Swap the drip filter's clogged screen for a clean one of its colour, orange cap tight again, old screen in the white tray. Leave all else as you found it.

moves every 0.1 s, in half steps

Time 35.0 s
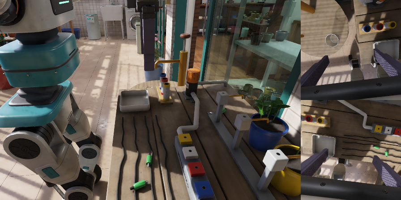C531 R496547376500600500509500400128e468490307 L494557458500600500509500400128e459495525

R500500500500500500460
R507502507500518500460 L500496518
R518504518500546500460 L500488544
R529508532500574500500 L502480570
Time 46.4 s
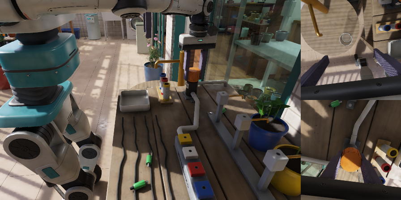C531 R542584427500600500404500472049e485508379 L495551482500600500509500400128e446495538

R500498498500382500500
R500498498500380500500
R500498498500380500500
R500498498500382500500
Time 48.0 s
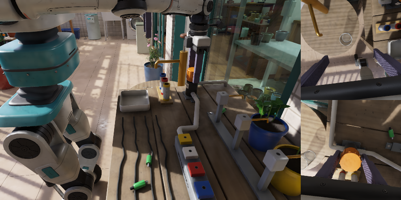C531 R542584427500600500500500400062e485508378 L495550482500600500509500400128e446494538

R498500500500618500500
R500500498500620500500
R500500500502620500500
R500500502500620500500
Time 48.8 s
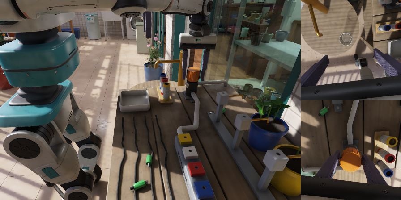C531 R542584427500600500402500522062e485507378 L495551482500600500509500400128e446494538

R500500500500618500500
R500500502500618500500
R500500502500618498500e500488502 Le500502500
R500500500500620498500
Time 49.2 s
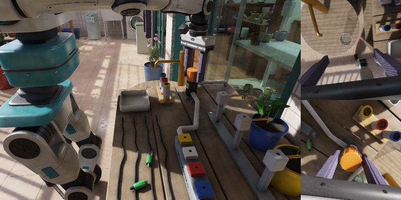C531 R542584427500600500456500590062e485506379 L495551482500600500509500400128e446495538

R500500498500620500500
R500500500500618500500
R500500500500618500500
R500500500500620500500
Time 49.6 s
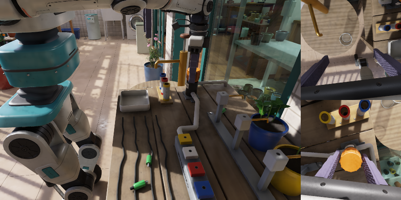C531 R542584427500600500543500591062e485505379 L495551482500600500509500400128e446495538

R500500500500612500476
R500500500500568500500
R500500500500524500500
hold
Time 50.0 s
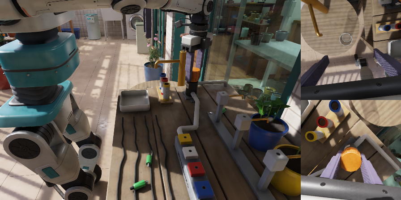C531 R542584427500600500576500565049e485505380 L495551482500600500509500400128e446495538

hold
hold
R500500500500450500500
R500500500500400500500
R500500500500382500500
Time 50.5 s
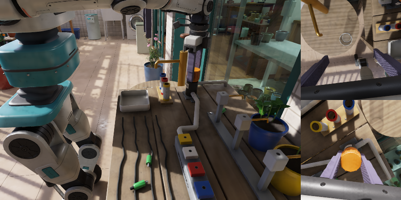C531 R542584427500600500548500588048e485505379 L495551482500600500509500400128e446495538

R500500500500382500500
R500500500500380500500
R500500500500380500500
R500500500500382500500
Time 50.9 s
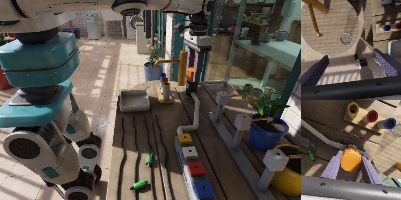C531 R542584427500600500461500592048e485506379 L495551482500600500509500400128e446495538

R500500500500382500500
R500500500500380500500
R500500500500380500500
R500500500500380500500
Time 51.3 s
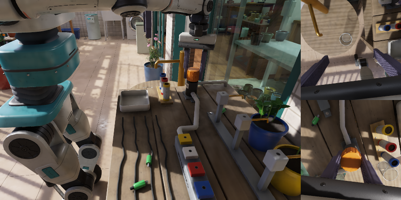C531 R542584427500600500404500527048e485507378 L495551482500600500509500400128e446495538

R500500500500382500500
R500500500500382500500
R500500500500380500500
R500500500500380500500
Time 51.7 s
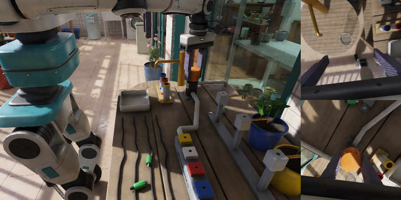C531 R542584427500600500418500442048e486508378 L495551482500600500509500400128e446495538

R500500500500380500500
R500500500500380500500
R500500500500382500500
R500500500500382500500
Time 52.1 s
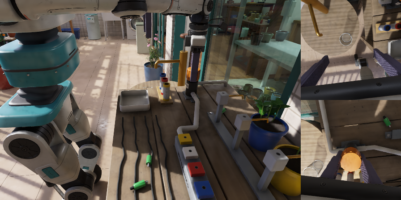C531 R542584427500600500494500400048e486508378 L495551482500600500509500400128e446495538

R500500500500388500513
R500500500500430500500
R500500500500476500500
hold
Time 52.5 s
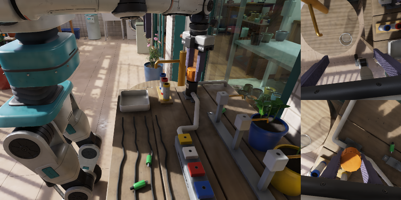C531 R542584427500600500546500411055e486509378 L495551482500600500509500400128e446495538

hold
hold
R500500500500508500500
R500500500500550500500e498492504 Le500500500
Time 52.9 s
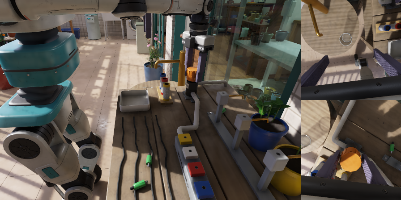C531 R542584427500600500544500410061e486509378 L495551482500600500509500400128e446495538

R500500500500594500500
R500498500500614500500
R500500500500618500500
R500500500500620500500
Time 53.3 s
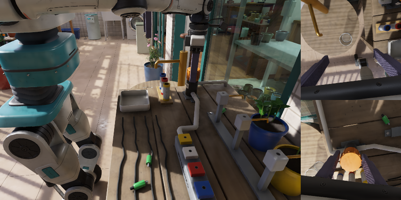C531 R542584427500600500467500405061e486507378 L495551482500600500509500400128e446495538

R500500500500620500500
R500500500500618500500
R500500500500618500500
R500500500500620500500
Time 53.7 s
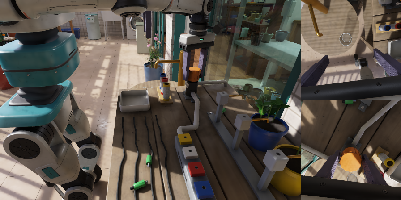C531 R542584427500600500406500466061e485507378 L495550482500600500509500400128e446495538

R500500500500620500500
R500500500500618500500
R500500500500618500500
R500500500500618500500
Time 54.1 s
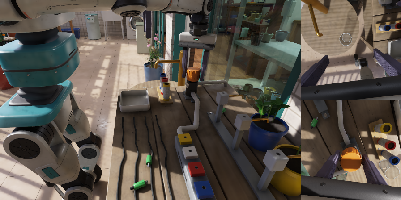C531 R542584427500600500415500553061e485507379 L495551482500600500509500400128e446495538

R500500500500620500500
R500500500500620500500
R500500500500618500500e498490502
R500500500500618498500
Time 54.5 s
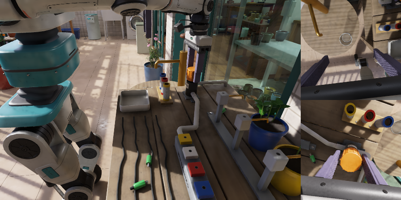C531 R542584427500600500488500599061e485506379 L495551482500600500509500400128e446495538

R500498500498620500500
R500500500500620500500
R500502500500610500476
R500500500500568500500
